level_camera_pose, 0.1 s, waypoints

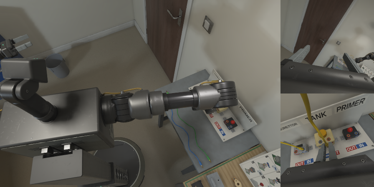R 401 1072 454, 70 68 21, 29 0 -96, 10. L -632 668 677, 81 8 58, 57 -31 -76, 110. Base. Camera 1186, -6 89 46, 100 7 0
R600768364570568521529500404010 L342667419581508558557469424110 B500500500

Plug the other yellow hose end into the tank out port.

R600768364570569521530499404000
